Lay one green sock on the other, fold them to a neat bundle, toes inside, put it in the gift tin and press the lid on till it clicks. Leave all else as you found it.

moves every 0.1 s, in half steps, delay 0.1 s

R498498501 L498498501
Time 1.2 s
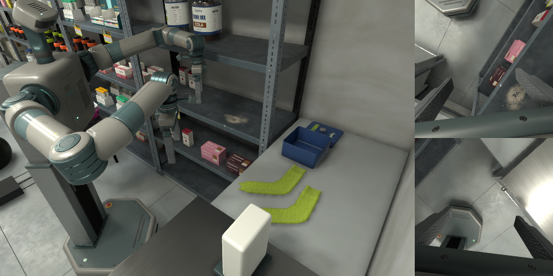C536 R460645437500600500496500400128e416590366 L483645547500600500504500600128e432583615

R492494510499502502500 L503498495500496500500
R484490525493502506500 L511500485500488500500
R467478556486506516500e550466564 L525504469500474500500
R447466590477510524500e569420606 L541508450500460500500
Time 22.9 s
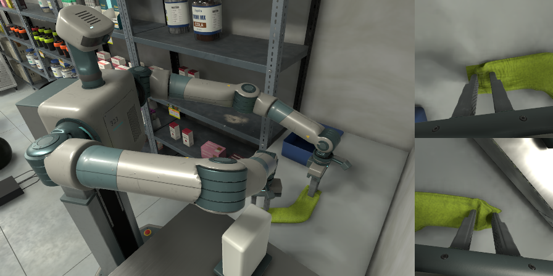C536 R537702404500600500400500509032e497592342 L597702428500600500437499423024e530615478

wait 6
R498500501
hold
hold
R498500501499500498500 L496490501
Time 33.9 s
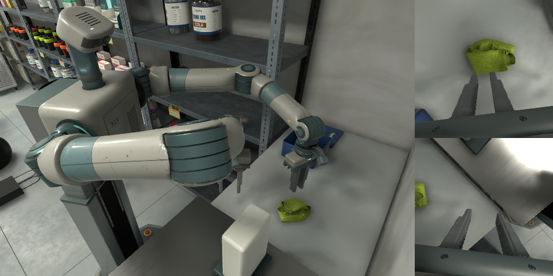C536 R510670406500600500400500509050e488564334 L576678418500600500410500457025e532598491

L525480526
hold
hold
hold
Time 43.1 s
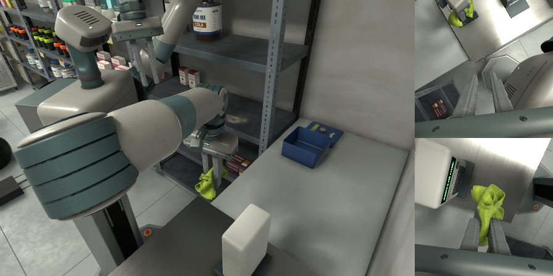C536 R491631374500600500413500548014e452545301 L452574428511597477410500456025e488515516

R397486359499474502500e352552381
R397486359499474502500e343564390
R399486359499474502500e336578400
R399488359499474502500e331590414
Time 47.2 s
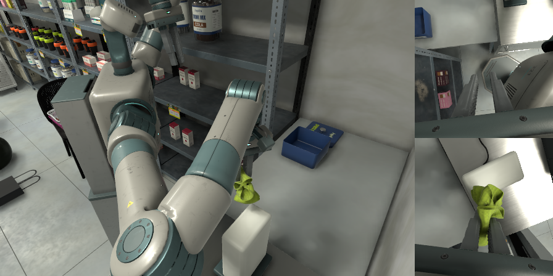C536 R521627380499600499405499468014e486581307 L470574477520597484440500420025e462515572

B522528582
B521528581
B520527579
B520526575
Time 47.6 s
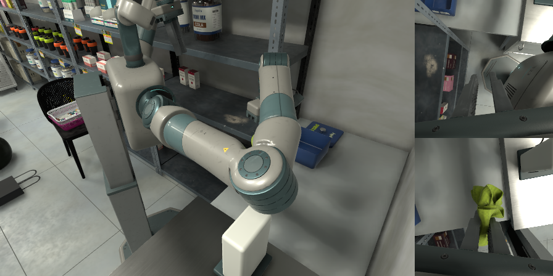C536 R542627422499600499416499446014e526581343 L470574505524597490462500408025e438515595

B519524571
B518522566
B516520559
B514517552
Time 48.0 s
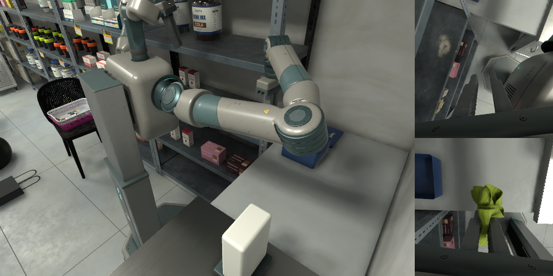C536 R552627460500600499428499431014e551581379 L464574527525597495481500402025e416515608

B512515544
B510512536
B508509527
B505505518
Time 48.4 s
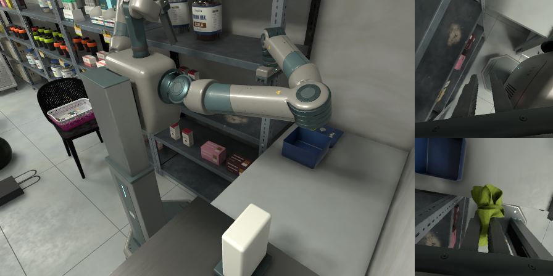C536 R553627482500600499436499423014e562581401 L459574538526597497492500400025e402515614

B502502508
hold
hold
hold
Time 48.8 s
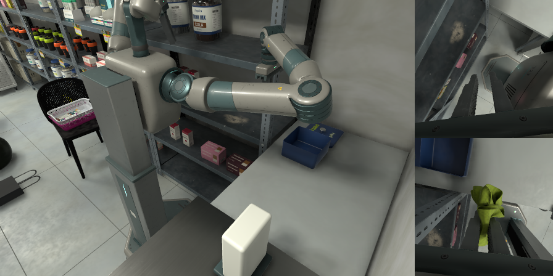C536 R554627484500600499437499422014e564581404 L458574539526597498493500400025e400515614

hold
hold
hold
hold
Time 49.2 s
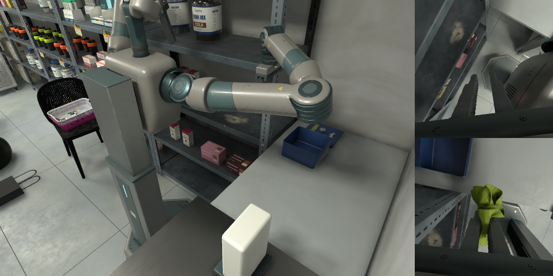C536 R554627485500600499437499422014e564581404 L458574539526597498493500400025e400515615

hold
hold
hold
hold
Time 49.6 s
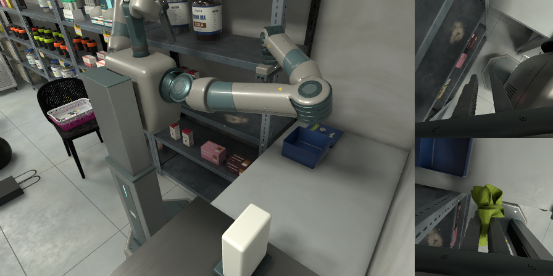C536 R554627484500600499437499422014e564581404 L458574539526597498493500400025e400515614

hold
hold
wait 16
R511506495500500500500
R528518489500502500500
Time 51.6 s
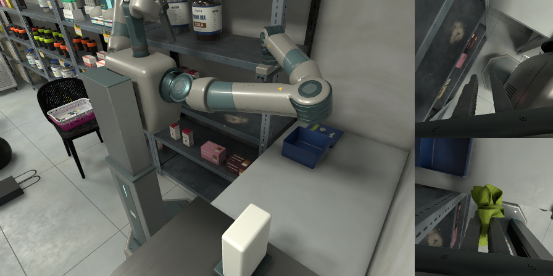C536 R554627484500600499437499422014e564581404 L458574539526597498493500400025e400515614

R557538481500504500500
R582556473501506498500
R603570467501508498500
R614576468501508498500
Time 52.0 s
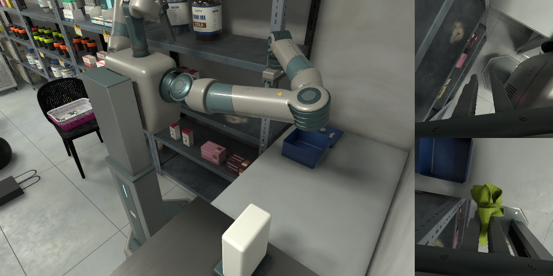C536 R564633481499600500435499424014e561589399 L458574539526597498493500400025e400515614

R615578483499508498500
R612578500
R607578522499504496500
R604576541e534476551
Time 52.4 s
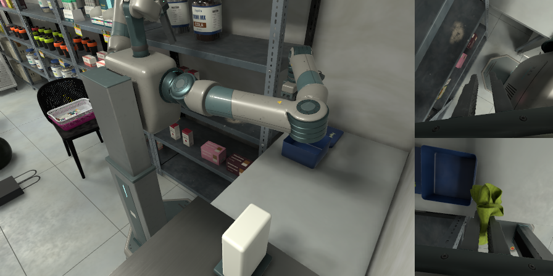C536 R583647479498600500432499427014e562592399 L458574539526597498493500400025e400515615

R600576553e542470566
R595574556e544468575
R583574557e542476576
R569568552e536486569
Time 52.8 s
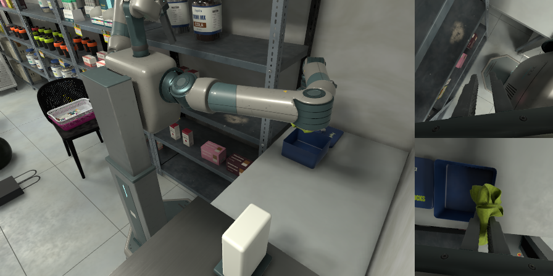C536 R599660487499600499431498428014e569587410 L459574539526597498493500400025e400515615

R548554543e529498557
R531538533e521506542
R514520521
hold
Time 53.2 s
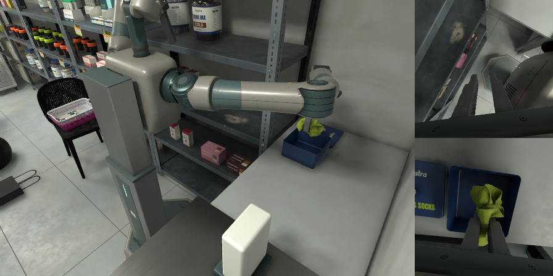C536 R608669493500600499431499428014e573587418 L459574539526597498493500400025e400515614

hold
hold
hold
hold
R498508501
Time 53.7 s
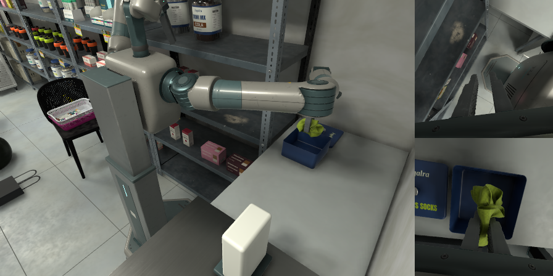C536 R608670494500600500431500428014e573587418 L458574539526597498493500400025e400515614

R498522501
R496548499
R496568499
R493586498
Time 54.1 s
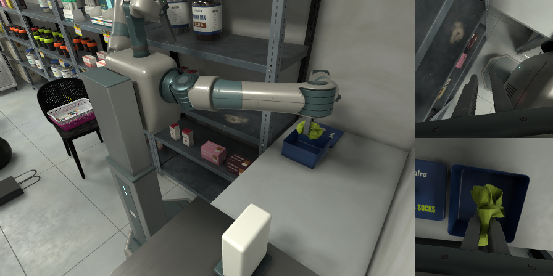C536 R608677494500600499431500428014e574589420 L458574539526597498493500400025e400515614

R495592497502498499500
R495588497
R497580497
R498568499
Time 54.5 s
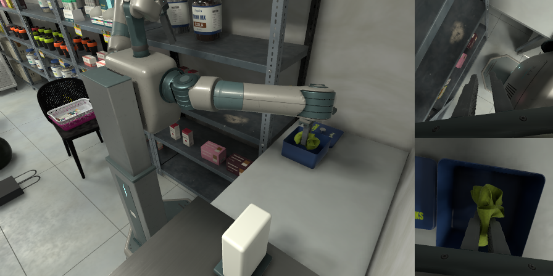C536 R608692494500600500431500427014e575594422 L459574539526597498493500400025e400515614

R499556498
R499538498
R499524498500500500540
R498512499500500500540
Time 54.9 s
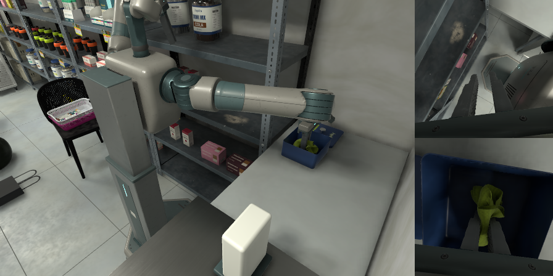C536 R608700494500600500431500427029e576596424 L459574539526597498493500400025e400515614

R498504499500500500540
R498500499499500498532
hold
hold
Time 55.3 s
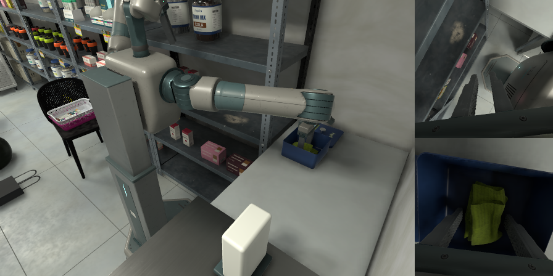C536 R608701494500600500431500427085e576596424 L458574539526597498493500400025e400515614

R498494499
R498486501
R498474501
R498446499
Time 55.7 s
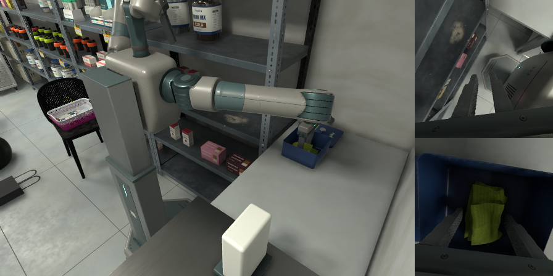C536 R609699493500600500431500427085e576596423 L459574539526597498493500400025e400515614

R499418498
R501394496
R501384498
R499398496
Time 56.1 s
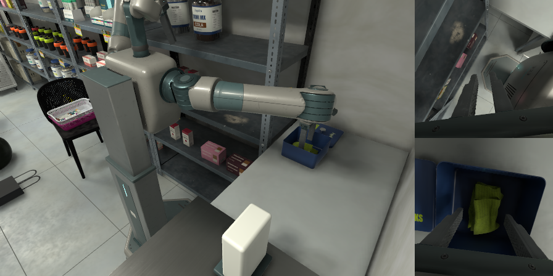C536 R609684493501600500431501427085e574593419 L458574539526597498493500400025e400515614

R499422498
R499456498
R498478499
R498492499
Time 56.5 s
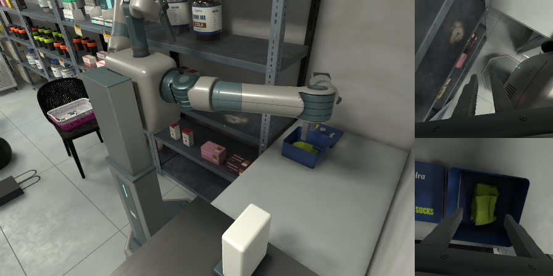C536 R609675493501600500431500427085e573591417 L458574539526597498493500400025e400515614

hold
hold
R507498513
R524498529500500500488
R548498556
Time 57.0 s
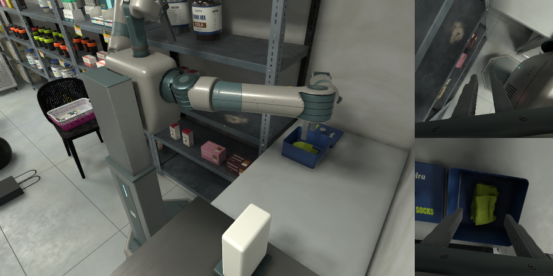C536 R610675493500600500431500427085e574591419 L458574539526597498493500400025e400515614

R570498579500500500490
R585498598e539484628
R594500606500500500495
R595506605
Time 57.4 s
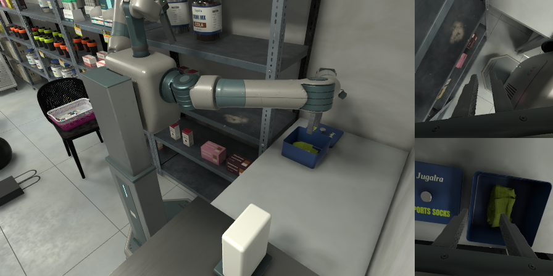C536 R622675506499600500431499427060e580589438 L459574539526597498493500400025e400515614

R595514603
R589528597
R581542589
R564556570
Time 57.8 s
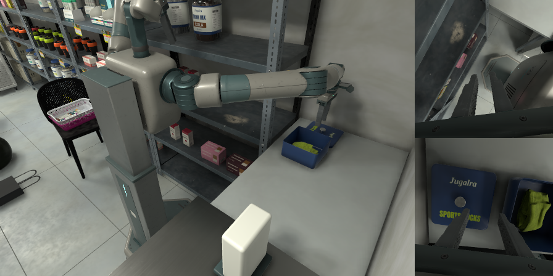C536 R640679525498600500431499427060e583593465 L458574539526597498493500400025e400515614

R544564551
R524560527
R509546510
R502526501
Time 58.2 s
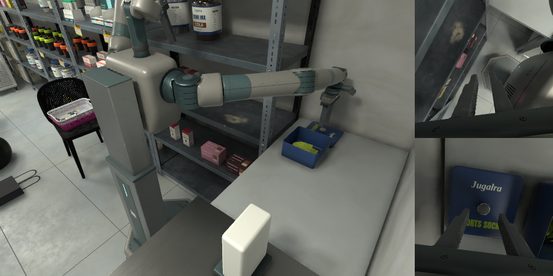C536 R646688532499600500431499427060e582602478 L459574539526597498493500400025e400515614

hold
hold
R496498501
hold
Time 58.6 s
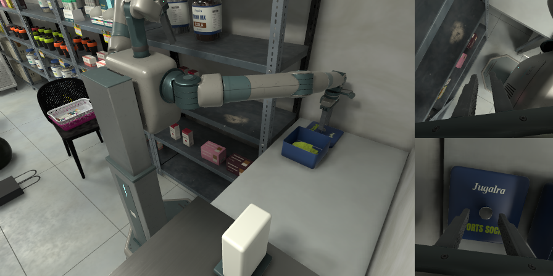C536 R646691531499600500431500427060e582603479 L458574539526597498493500400025e400515614

hold
hold
hold
R495496497
hold
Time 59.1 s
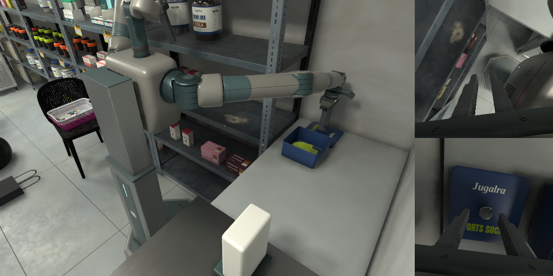C536 R646691532500600500431500427060e582603479 L458574539526597498493500400025e400515614

hold
hold
R496504499499500498496
R495516497499500498488
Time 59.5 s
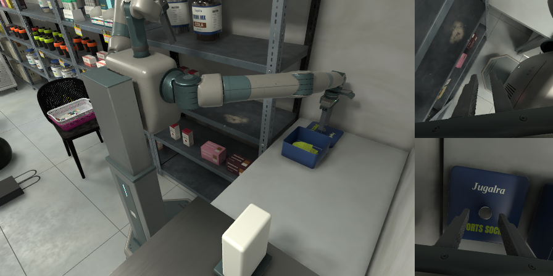C536 R646691531500600500431500427056e582603478 L458574539526597498493500400025e400515614

R495530495
R495540495500500500486
R495536495
R495526497
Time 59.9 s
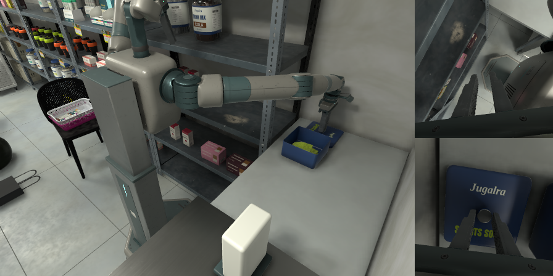C536 R645697531500600500431500427034e582606479 L458574539526597498493500400025e400515614

R496512499
hold
hold
R496496501500500500479
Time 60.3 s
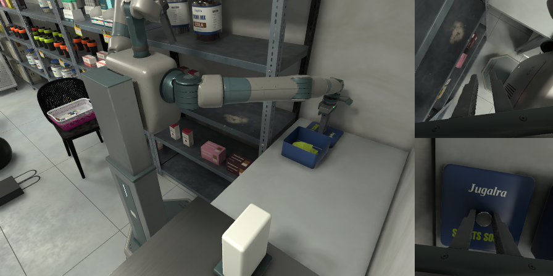C536 R645699531500600500431500427034e582607479 L458574539526597498493500400025e400515614

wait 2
R496496499
R496496499500500500490
R496496499500500500490
R496494499500500500490
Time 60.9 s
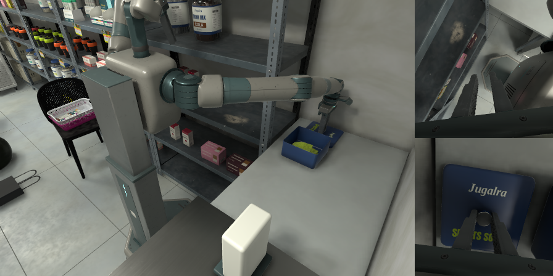C536 R645699531500600500431500427029e582607479 L458574539526597498493500400025e400515614

R496488499
R496476499
R498450499
R496424499
R492398494e505438478
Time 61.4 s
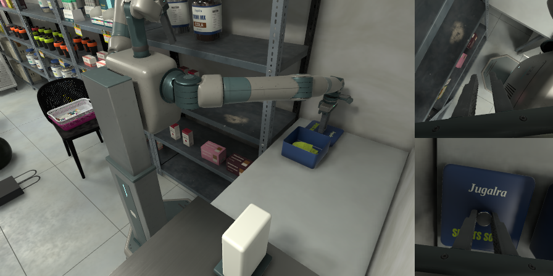C536 R645695531500600500431500427029e582603477 L459574539526597498493500400025e400515614

R484384488
R470388471
R452404450
R432430429
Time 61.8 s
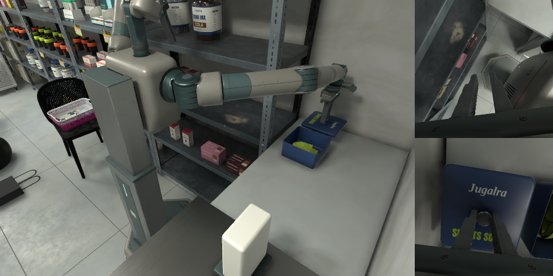C536 R643677528500600500431500427029e583591466 L458574539526597498493500400025e400514614

R416454414
R405476405
R402490399
R402498399e470500367
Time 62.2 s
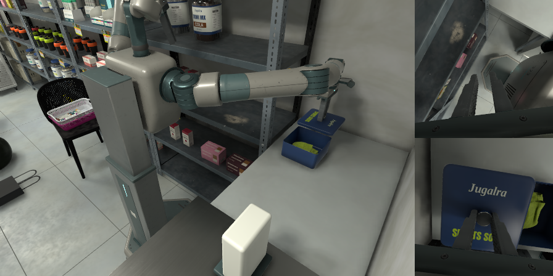C536 R628670512501600500431501427029e581587442 L458574539526597498493500400025e400515614

R403502403e466506379
R411508413e467512395
R425514426e470518415
R445516446e476514438
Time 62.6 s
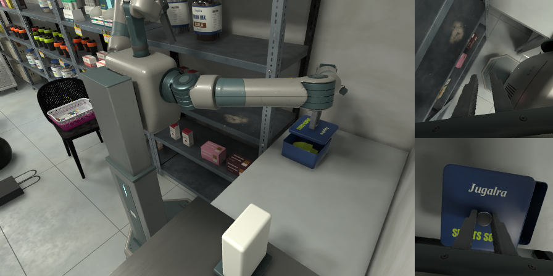C536 R615671499501600500431501427029e575589423 L458574539526597498493500400025e400515614

R462514464
R478508481
hold
R495500497
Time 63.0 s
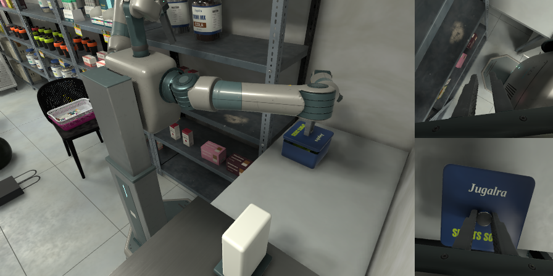C536 R609673493500600500431500427029e573590418 L459574539526597498493500400025e400515615

hold
hold
hold
R496498501
R497500503496500499500
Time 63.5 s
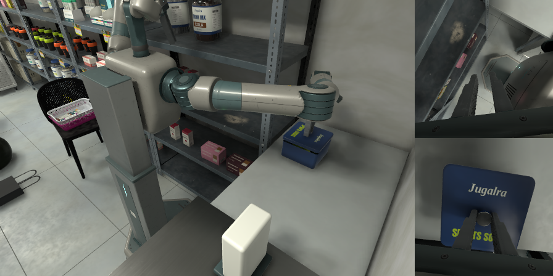C536 R609674493500600500431500427029e573590418 L458574539526597498493500400025e400515614

R498502507494500500500
R498504509492500500500
R498506509492500500500
R497508505
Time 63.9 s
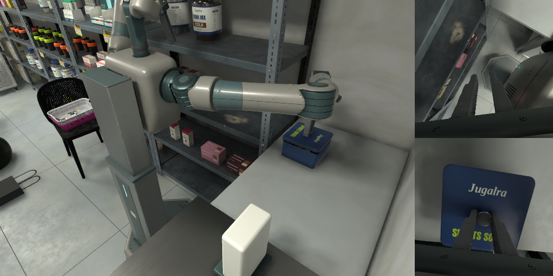C536 R609675494500600496431497427029e574590421 L458574539526597498493500400025e400515614

R496508501
R497504495
R496502491
R497500488
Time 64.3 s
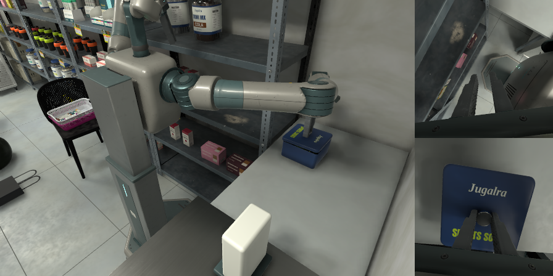C536 R609676494500600494431496427029e574590422 L459574539526597498493500400025e400515614

R497500490502500499500
R498502494504500499500
R497504497506500500500
R498504499508500500500
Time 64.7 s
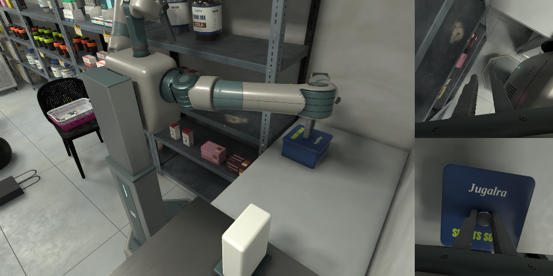C536 R609677492500600496431497427029e574591420 L458574539526597498493500400025e400515614

R496506499
R496508499
R496510499502500499500
R498510499
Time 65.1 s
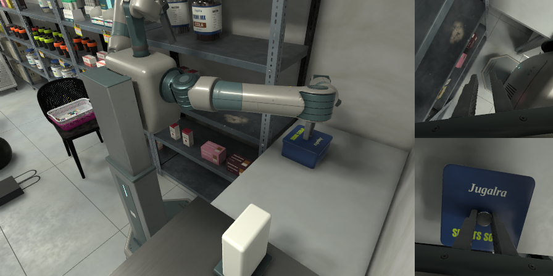C536 R609679492500600499431499427029e573592418 L458574539526597498493500400025e400515614

R498510501
R498510501
R498514501
R498520501
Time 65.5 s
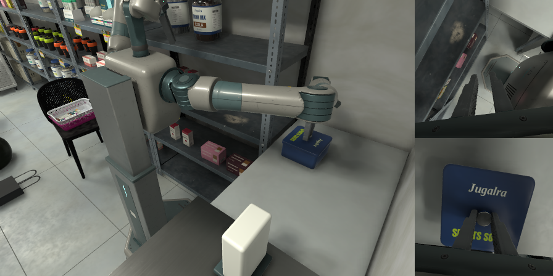C536 R609679492500600500431500427029e573592418 L458574539526597498493500400025e400515614

R498524499
R498528499
R498532499
R498534499
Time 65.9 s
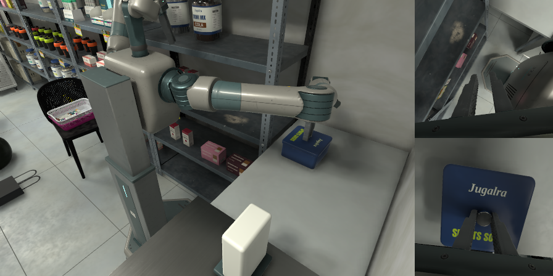C536 R609680492500600500431500427029e573592418 L458574539526597498493500400025e400515615

R498536499
hold
R500500500
L504500501
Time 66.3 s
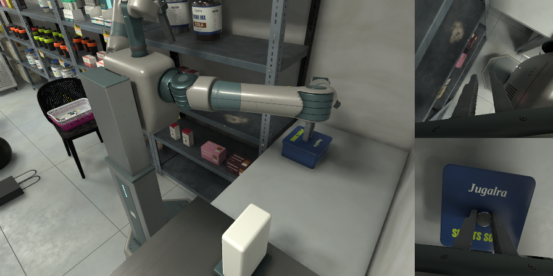C536 R609680492500600500431500427029e573592419 L457574539526597498493500400025e400515615

hold
hold
hold
hold
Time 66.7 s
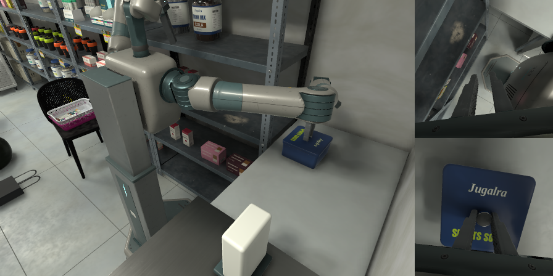C536 R610680493500600500431500427029e573592418 L459574539526597498493500400025e400515614

hold
hold
hold
hold
R495502497500500500527
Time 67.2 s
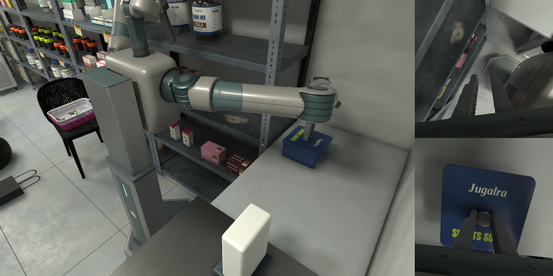C536 R610680492500600500431500427029e573592418 L459574539526597498493500400025e400515614

hold
hold
hold
R496498501
R496486501
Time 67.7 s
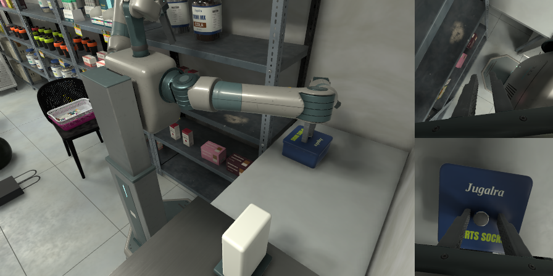C536 R609680492500600500431500427056e573592418 L458574539526597498493500400025e400515614

R496466499
R497438495
R492414484
R485404465
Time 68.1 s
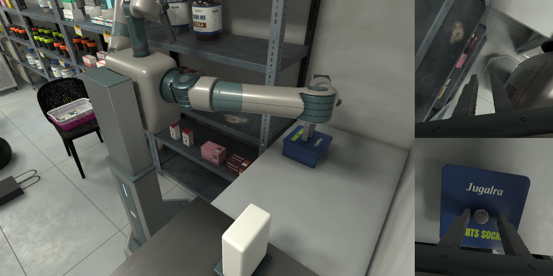C536 R609672491500600500431500427056e572591416 L459574539526597498493500400025e400515614

R475404444
R471408427
R469414421
R474430430
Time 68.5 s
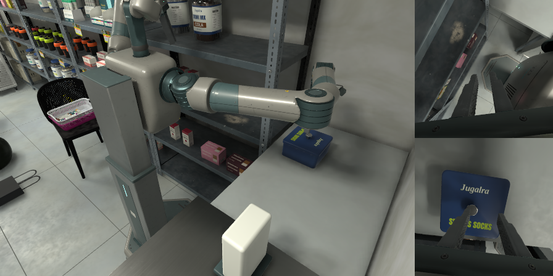C536 R606659483500600500431501427056e566592405 L458574539526597498493500400025e400515614

R479448450
R486470471
hold
hold
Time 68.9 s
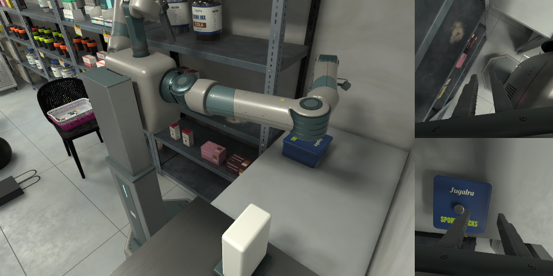C536 R603651474500600500431500427056e563593400 L458574539526597498493500400025e400515615

hold
hold
hold
hold
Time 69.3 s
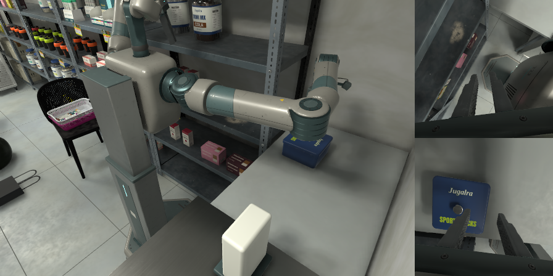C536 R603651474500600500431500427056e563593400 L459574539526597498493500400025e400515615

hold
hold
hold
hold
